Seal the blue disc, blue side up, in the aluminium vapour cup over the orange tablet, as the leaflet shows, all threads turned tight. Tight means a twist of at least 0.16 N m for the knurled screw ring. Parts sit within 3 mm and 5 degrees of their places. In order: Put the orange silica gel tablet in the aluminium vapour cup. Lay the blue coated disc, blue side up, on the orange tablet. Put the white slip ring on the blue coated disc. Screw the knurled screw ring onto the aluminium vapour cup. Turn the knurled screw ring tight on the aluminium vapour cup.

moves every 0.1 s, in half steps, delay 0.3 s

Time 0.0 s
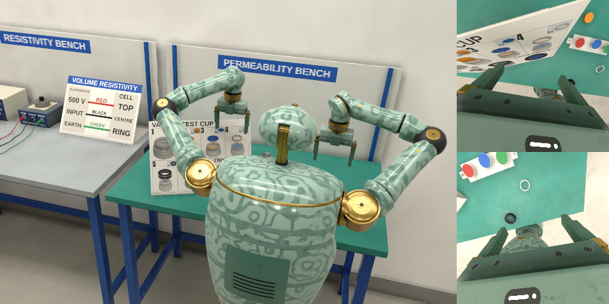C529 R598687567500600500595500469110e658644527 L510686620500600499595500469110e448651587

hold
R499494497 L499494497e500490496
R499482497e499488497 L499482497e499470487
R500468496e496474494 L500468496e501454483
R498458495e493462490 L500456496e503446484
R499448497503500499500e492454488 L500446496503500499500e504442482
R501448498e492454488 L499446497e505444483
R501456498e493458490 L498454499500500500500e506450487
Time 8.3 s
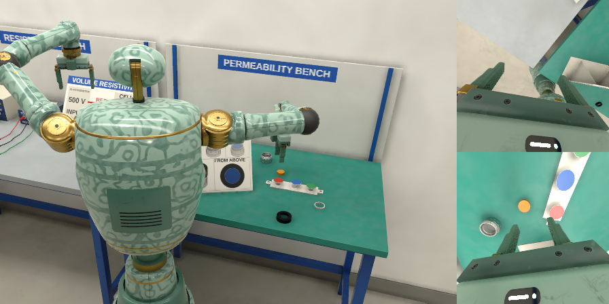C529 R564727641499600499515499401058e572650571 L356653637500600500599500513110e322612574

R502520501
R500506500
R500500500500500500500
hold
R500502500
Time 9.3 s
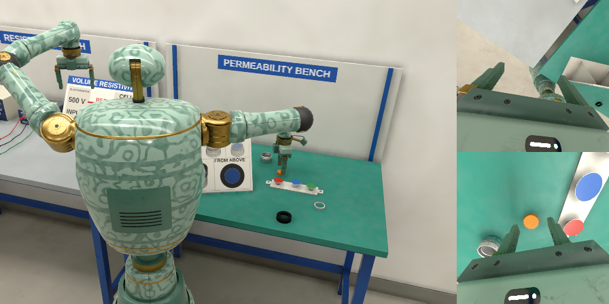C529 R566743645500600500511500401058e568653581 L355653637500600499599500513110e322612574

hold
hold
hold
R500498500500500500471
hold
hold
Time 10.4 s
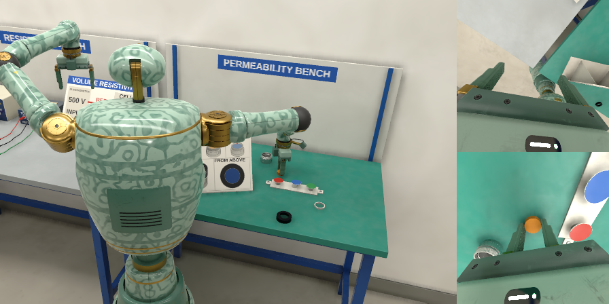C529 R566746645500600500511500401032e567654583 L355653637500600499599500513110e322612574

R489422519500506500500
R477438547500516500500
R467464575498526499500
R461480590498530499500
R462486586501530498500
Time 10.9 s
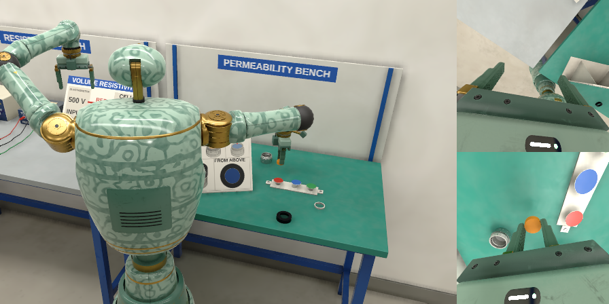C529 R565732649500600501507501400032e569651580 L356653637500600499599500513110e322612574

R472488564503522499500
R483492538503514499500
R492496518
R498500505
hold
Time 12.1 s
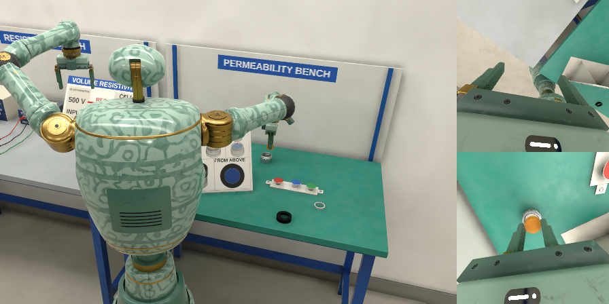C529 R555727671500600500481500402032e555650601 L355653637500600499599500513110e322612574

R491534505
R497522501
R501516498
R501514498
hold
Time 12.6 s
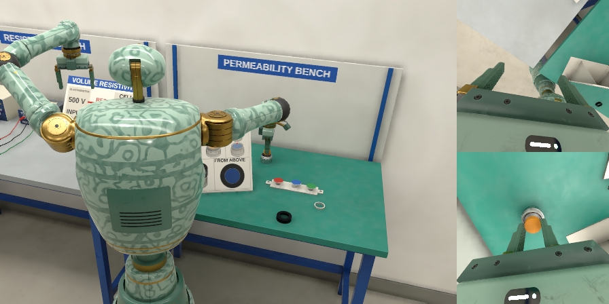C529 R552736673500600500481500402032e551655605 L355653637500600499599500513110e322612574

R500502500
hold
hold
hold
hold
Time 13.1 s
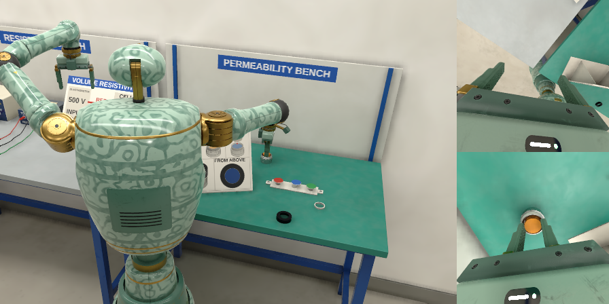C529 R552739673500600500481500402032e551657605 L355653637500600499599500513110e322612574

hold
R498498499
hold
R501498498
hold
hold
R500498500500502500513
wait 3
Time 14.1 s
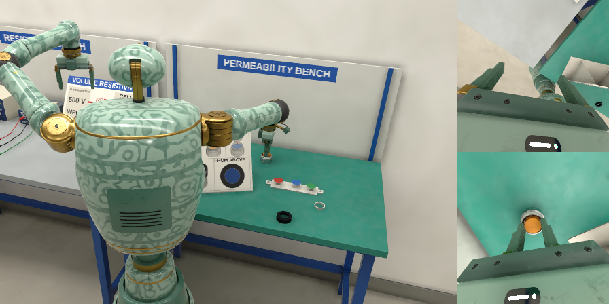C529 R552739673500600500481500402032e551657605 L356653637500600499599500513110e322612574

hold
hold
R499484497
R502468495500500500503
R514458473
R524456450500502500506e547464448
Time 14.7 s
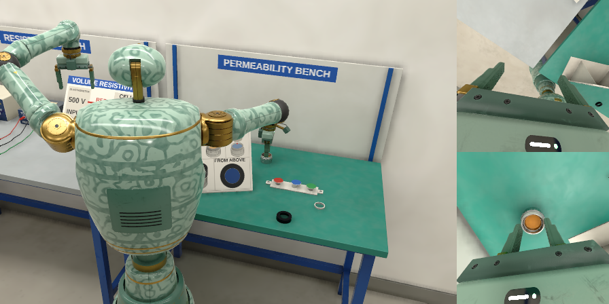C529 R552739673500600500480500402045e551657606 L355653637500600499599500513110e322612574

R537470427499504502500
R546488411499504502506
R548496405499506502500
R545496406
R548496405498504499500
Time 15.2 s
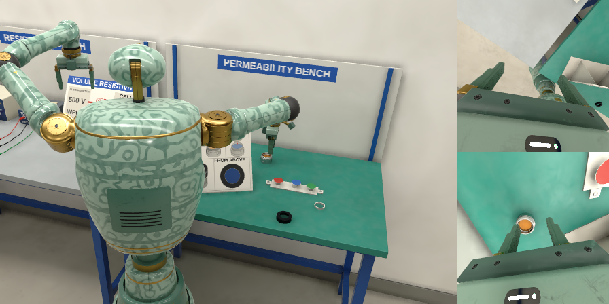C529 R557729663500600500479500402054e561650594 L355653637500600499599500513110e322612574

R547496407498506499500
R548498405499506502500
R547502407499506502500
R541524422498504499500
R531548439498502499500e500514454
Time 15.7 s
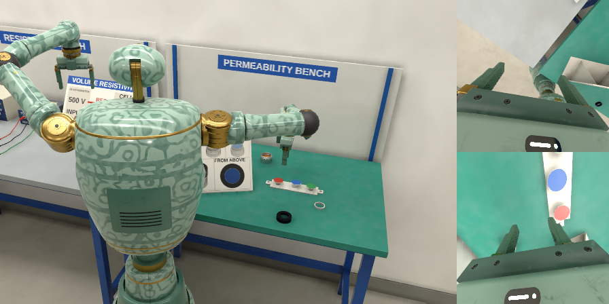C529 R570728638500600500474501403060e573652568 L355653637500600499599500513110e322612574

R517550466e499514482
R505536489
R501520498
hold
hold
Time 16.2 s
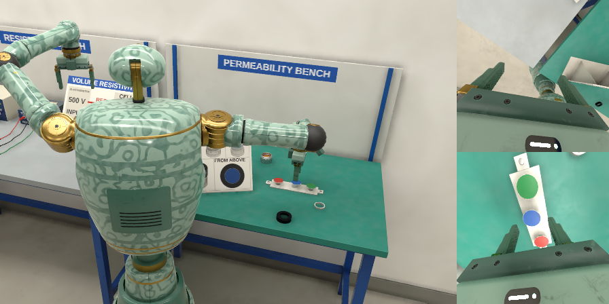C529 R580736619500600500471500404060e575656551 L355653637500600499599500513110e322612574

hold
R502506501
R501516503
R501520503
R501516503
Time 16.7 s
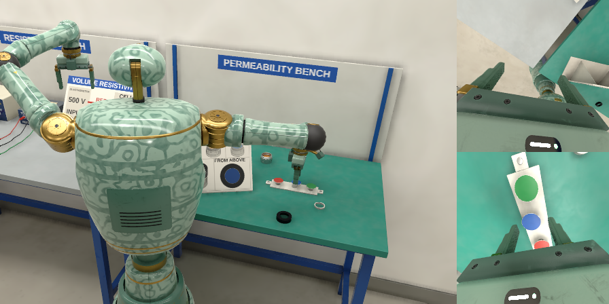C529 R580739619500600500471500404060e575656552 L356653637500600499599500513110e322612574

R500510500
hold
hold
R500498500
R500498500500500500477
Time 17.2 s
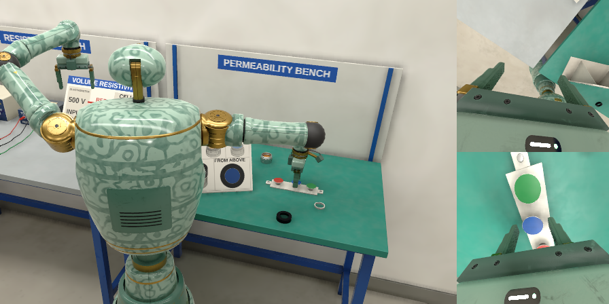C529 R580743620500600500471500404060e574656555 L356653637500600499599500513110e322612574

hold
hold
R500500500500500500494
R500496500
R500482500
R499464502
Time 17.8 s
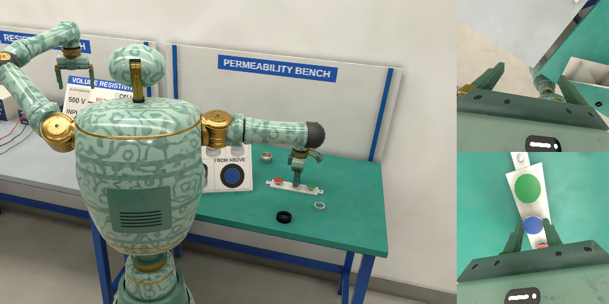C529 R580743620500600500471500404040e574656555 L356653637500600499599500513110e322612574

R489446519
R477436542
R467454571
R459480589
R453490597
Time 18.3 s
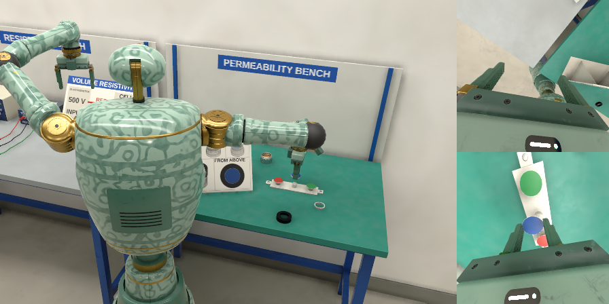C529 R578732625500600500471500404040e575655555 L356653637500600500599500513110e322612574

R453492597
R453492597
R453492597
R454492595
R457494588
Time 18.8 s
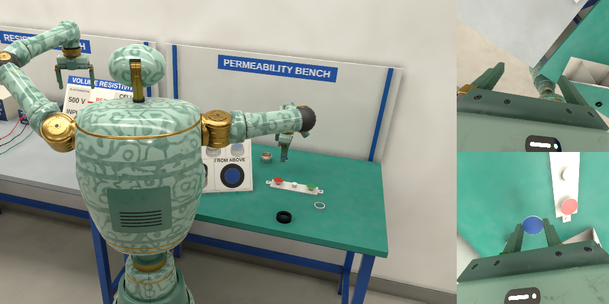C529 R565728651499600499471499404040e568650582 L356653637500600500599500513110e322611574

R468494567
R481496544
R492498518
R498498504501500498500
hold
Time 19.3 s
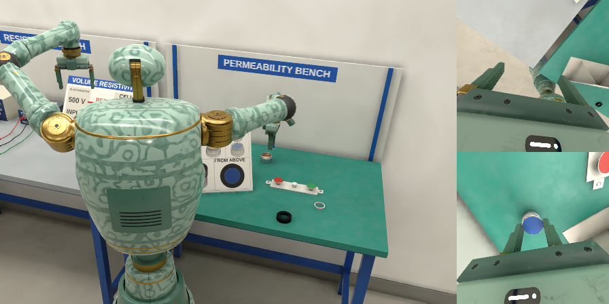C529 R555727671499600499471499404040e556651600 L355653637500600499599500513110e322612574

R500498500
hold
R500500500
R497512501
R492526503
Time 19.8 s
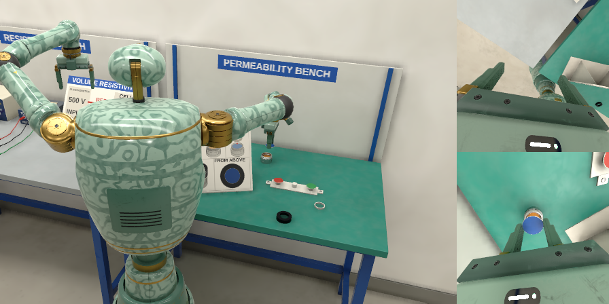C529 R554727672500600500471499404040e554651603 L355653637500600499599500513110e322612574

R488542503
R486550503
R490538502
R499522502
R501510498
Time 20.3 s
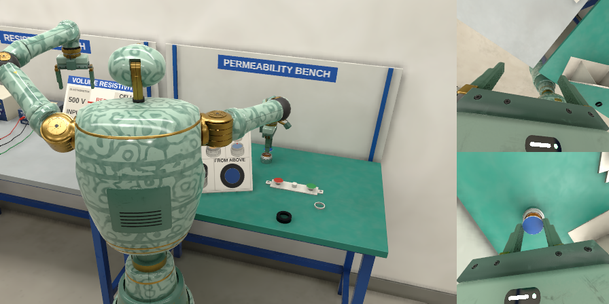C529 R552734673500600499471499404040e552654604 L355653637500600499599500513110e322612574

hold
hold
hold
R500498500500500500512
hold
hold
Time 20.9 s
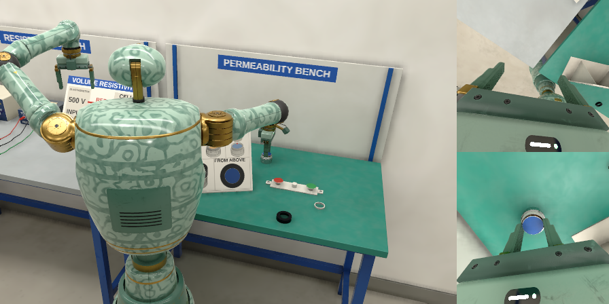C529 R552739673500600500471500404040e550657606 L355653637500600499599500513110e322612574

hold
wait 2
R501484498
R502466495500502500503
R515458471
R529460443500506500500
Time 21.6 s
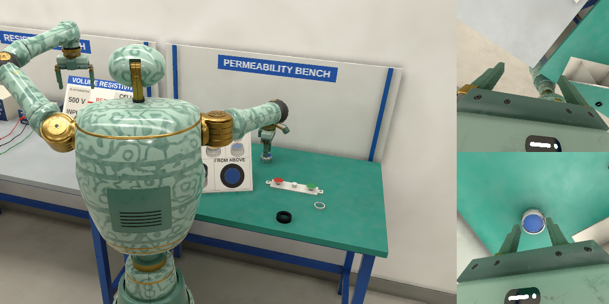C529 R552739673500600500471499404052e550657606 L355653637500600499599500513110e322612574

R542476420500508500500
R547494407500508500505
R549500403499510502500
R549502403499510502500
R551502404500510500500
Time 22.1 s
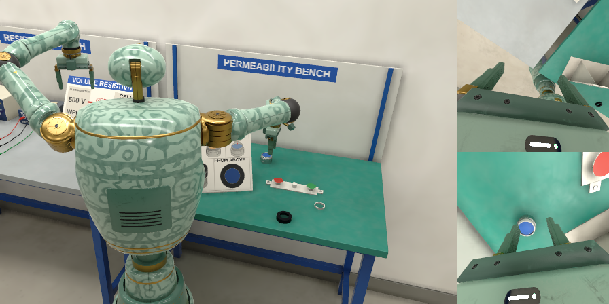C529 R558730662500600500467500405055e561651594 L355653637500600499599500513110e322612574

R551502402498510499503
R551502404497508501500
R549502403499508502500e511516404
R549502403500510500500e507518405
R551502404498510499500e500514410
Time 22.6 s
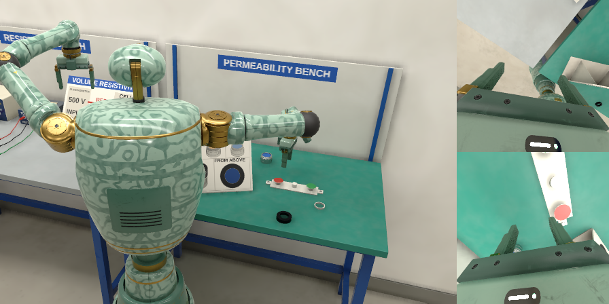C529 R573730633500600501458501409063e574653561 L356653637500600499599500513110e322612574

R550500406497510501500e495510417
R550502406499510502500e490506417
R550502406500508500500e485502424
R549506408498508499500e484500432
R542528420498508499500e485508450
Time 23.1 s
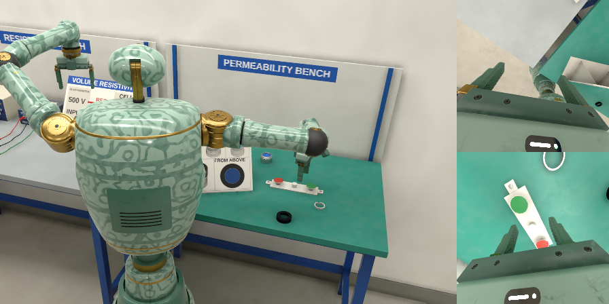C529 R586731610500600500451500413063e574656540 L356653637500600499599500513110e322612574

R533550436498506499500e489514469
R517550466500504500500e496514489
R507538490e499514502 Le500498500
R501520498
hold
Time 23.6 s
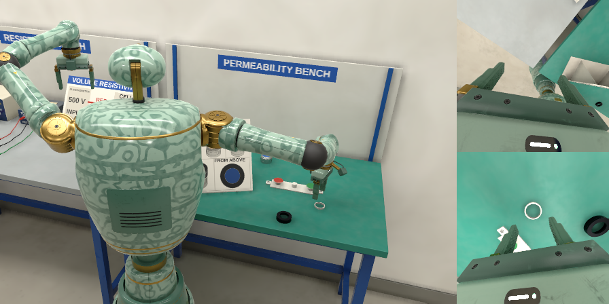C529 R599739586500600500444500417063e570659524 L355653637500600499599500513110e322612574

hold
hold
R503510499
R504520500
R504522502
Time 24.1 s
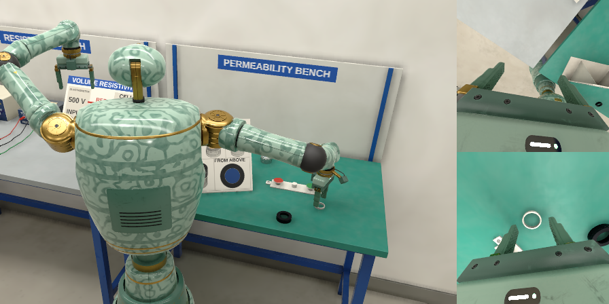C529 R599742585500600500444500417063e570660525 L355653637500600499599500513110e322612574

R500518500
R500510500
hold
hold
R501500498500500500473
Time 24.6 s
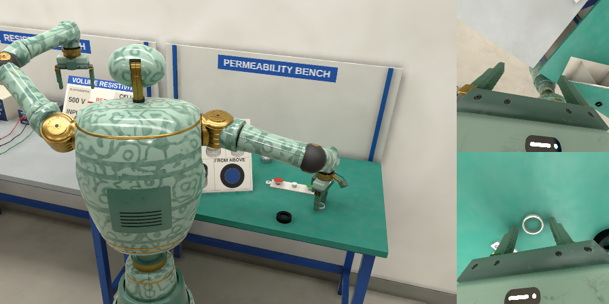C529 R600747586500600500444500417063e571661526 L356653637500600499599500513110e322612574

hold
hold
hold
R498496499
R500484500500500500494
R499466502
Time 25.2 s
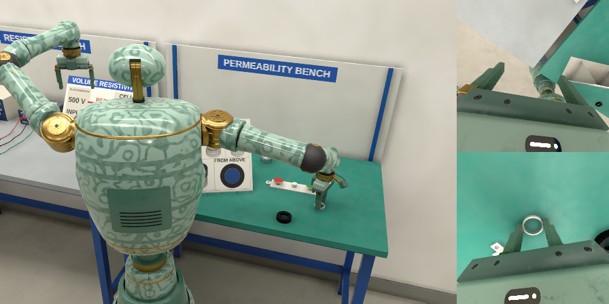C529 R600748585500600500444500417041e571662527 L356653637500600499599500513110e322612574

R495440511e500482489
R488424523e502478496 Le500500500
R475436548e508480521
R461458575e515490546
R454478589e517496562
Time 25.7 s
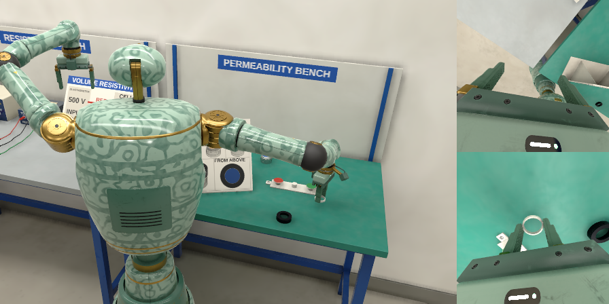C529 R599735588500600501444500417041e571658525 L356653637500600499599500513110e322612574

R451490592e513498571
R452496590e512496577
R454496591e507494579
R452496590
R452494590
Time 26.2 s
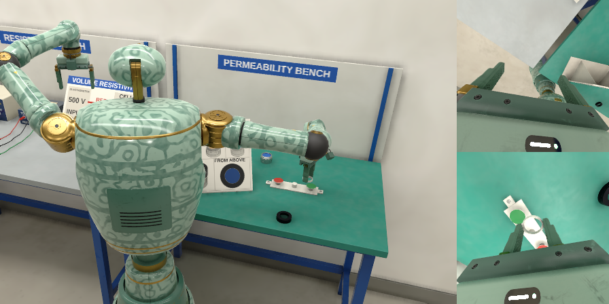C529 R588729609500600500444500417041e574656538 L356653637500600499599500513110e322612574

R452496590
R452496590501500498500
R452494590
R454494591
R454494591
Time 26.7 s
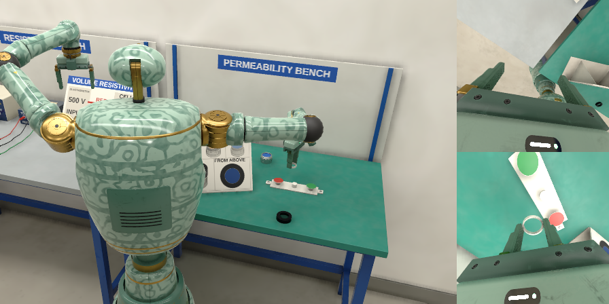C529 R574729634500600499444499417041e574653562 L356653637500600499599500513110e322612574

R454494589e457486588
R453494588e450492589
R457494584e447502581
R469498561e457506558
R481496538
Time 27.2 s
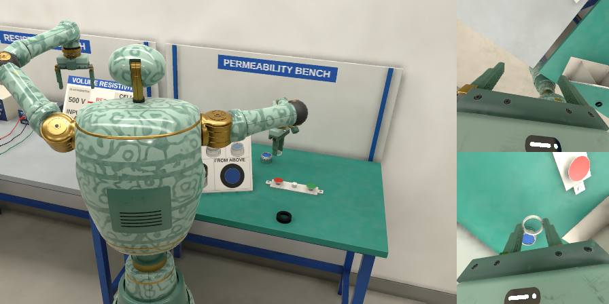C529 R561727659500600499444499417041e565650588 L356653637500600500599500513110e322612574

R491496516
hold
hold
hold
hold
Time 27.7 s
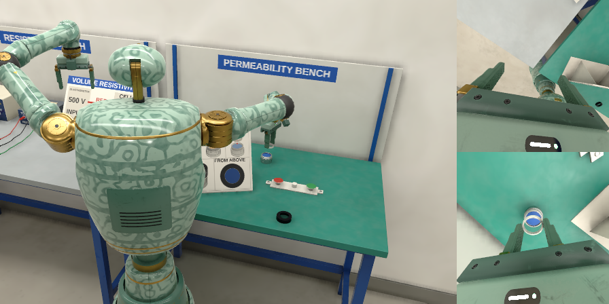C529 R554727671500600500444500417041e555650602 L356653637500600499599500513110e322612574

R497516503
R493532506
R490542507
R491546505
R497538503
R497524501
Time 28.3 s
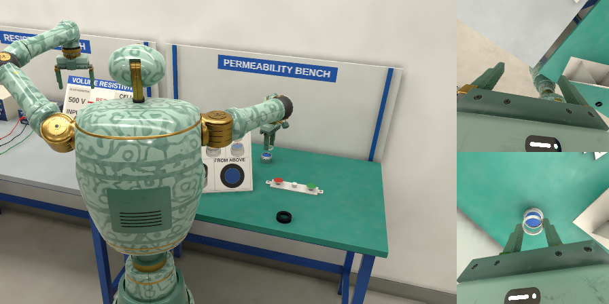C529 R553730672500600500444499417041e553652603 L355653637500600499599500513110e322612574

R500510500
R501502498
hold
hold
R500498500500500500512
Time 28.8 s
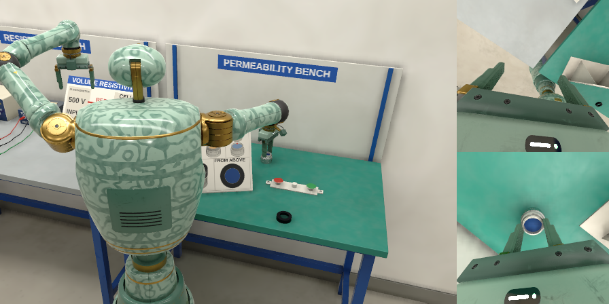C529 R552739673500600500444500417041e551657606 L356653637500600499599500513110e322612574

hold
hold
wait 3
R501482498
R501464494500498500504
R506456467500490500500
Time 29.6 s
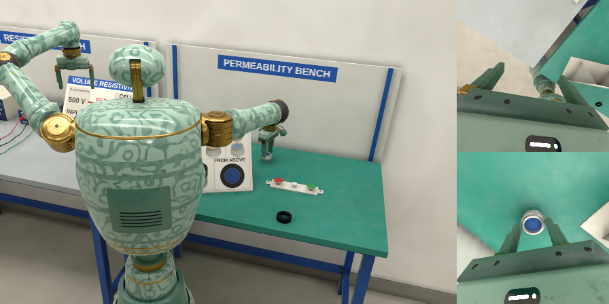C529 R552739673500600500444500417053e551657606 L355653637500600499599500513110e322612574

R512458438500482500508
R519474412500476500500
R522492396499472502505
R521500391499470502500
R521500391497468501506
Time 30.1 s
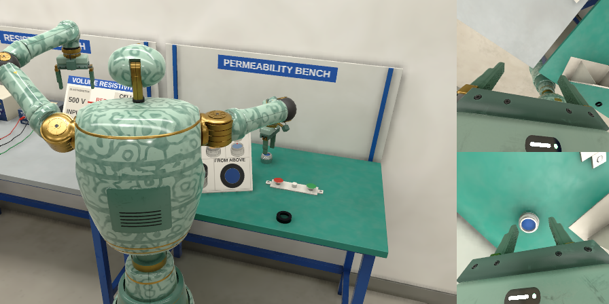C529 R553730666500600500450500413062e558651597 L355653637500600499599500513110e322612574

R520500389497468501500
R520500389497470501506
R518500390497470501500
R514500388497468501500e506522387
R511500389499466502500e499520384
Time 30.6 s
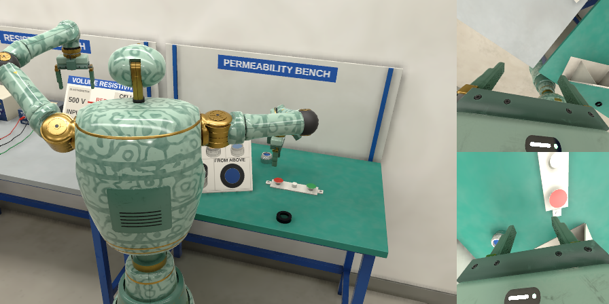C529 R560729634500600501480501402079e574653563 L355653637500600499599500513110e322612574

R506500391499466502500e491510387
R502498392498466499500e480498395
R499498393498464499503e475486397
R495498391497462501500e467482400
R494498390497462501500e459476404
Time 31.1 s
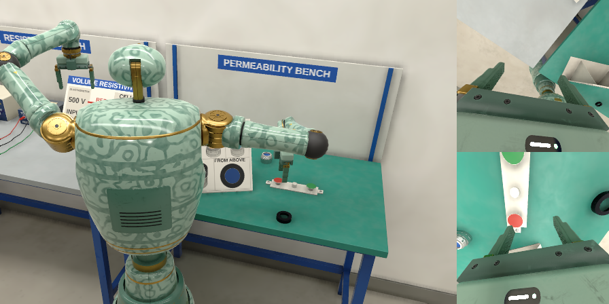C529 R564729607500600501508501400079e574656537 L356653637500600499599500513110e322612574

R492500394499462502500e451468402
R490504397500464500500e449454421
R491524415498472499500e466448452
R493544436497480501500e487458485
R497548466499490502500e504478511
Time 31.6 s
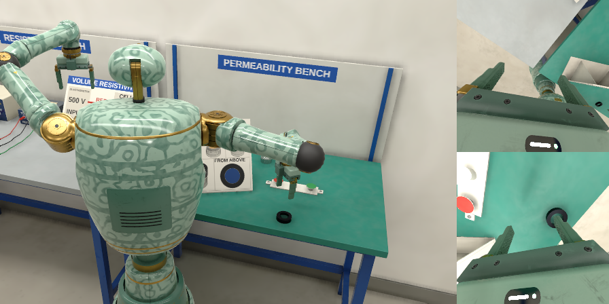C529 R563729578500600501542501409082e563651508 L356653637500600499599500513110e322612574

R501540487500496500500e514490523
R501522498e511496516
hold
hold
hold
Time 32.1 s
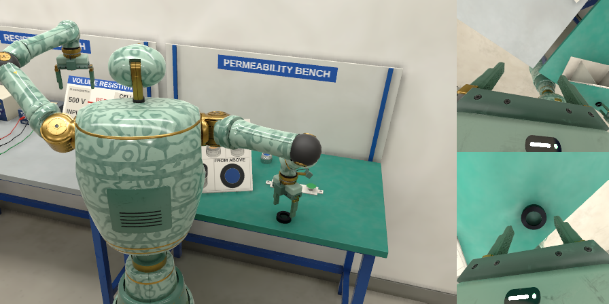C529 R561740564500600500557500418082e561642505 L356653637500600499599500513110e322612574

R503512497e508496512
R505526498e516494524
R504528500
R503524499
R501514498
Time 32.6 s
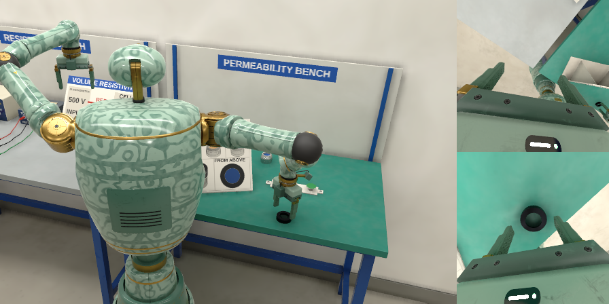C529 R562741563500600500557500418082e561642506 L355653637500600499599500513110e322612574

hold
hold
hold
R500500500500500500463
hold
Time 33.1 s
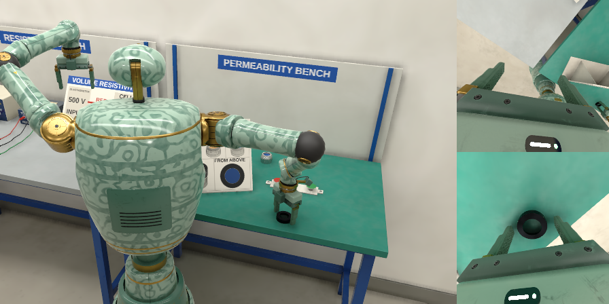C529 R562747563500600500557500418082e563643509 L355653637500600499599500513110e322612574

hold
hold
R500490500
R500474500
R499452506
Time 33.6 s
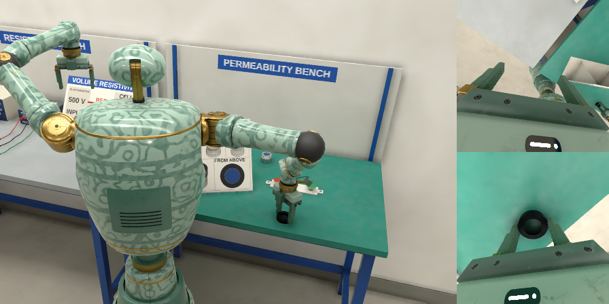C529 R562747563500600500557500418057e564643509 L356653637500600499599500513110e322612574

R502428521e489466491
R504428545500496500500e501478512
R506450575500488500500e526496546
R509474598500484500500e541514575
R511486605500484500500e543524586
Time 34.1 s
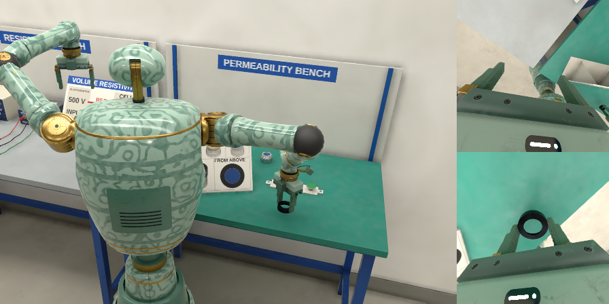C529 R562734567500600500557500418057e562637508 L355653637500600500599500513110e322612574

R510490607500484500500e538526589
R506492605500486500500e531526594
R504494606501486498500e523526591
R504494606501486498500e516528592
R499492607501490498500e509526594
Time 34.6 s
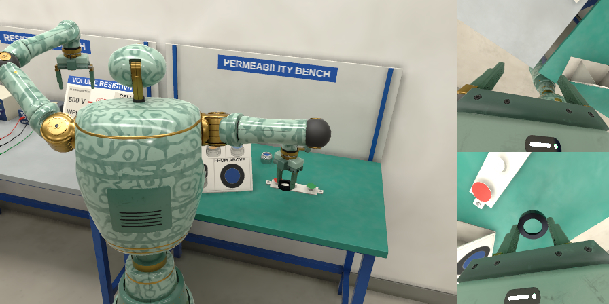C529 R565728597499600499569500428057e573642532 L356653637500600499599500513110e322612574

R496492608503498499500e504528591
R494496604503506499500
R492496603501512498500
R487496604501514498500
R485494605501512498500
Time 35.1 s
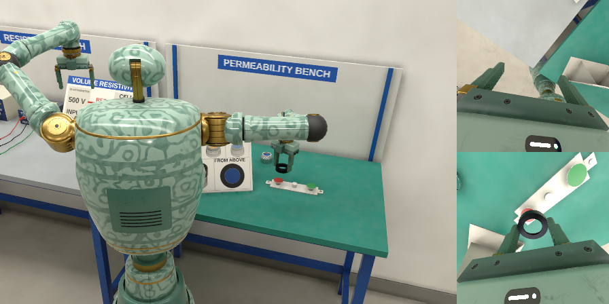C529 R564726624500600500573500432057e575648553 L356653637500600500599500513110e322612574

R485494605503512499500
R485496605503514499500
R485496605501514498500
R485496603502512496500
R488496587503510497500
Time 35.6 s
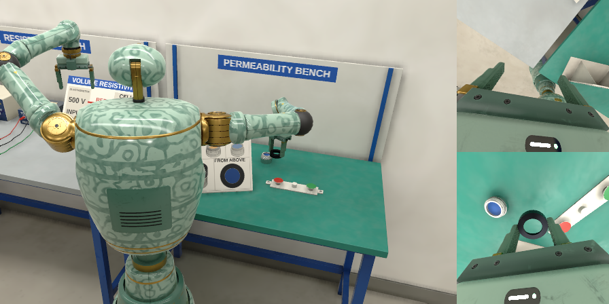C529 R559725656499600499564500423057e566657585 L356653637500600500599500513110e322612574

R492496558503508497500
R497496531
hold
hold
R503500499
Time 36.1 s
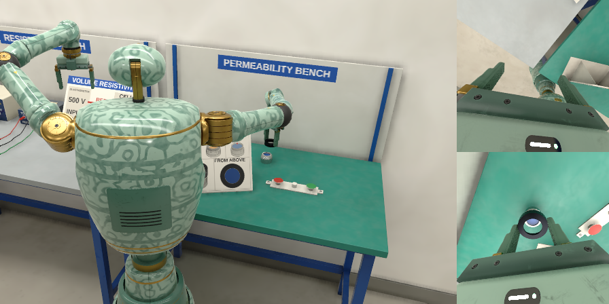C529 R555725675500600500557500418057e553659602 L355653637500600499599500513110e322612574

hold
hold
R496510494
R491524490
R486538487
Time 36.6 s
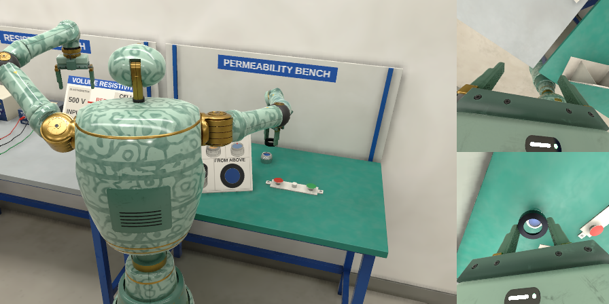C529 R556725676500600500557500418057e552659604 L355653637500600499599500513110e322612574

R482546486
R490540489
R497526497
R498520499
R500516500
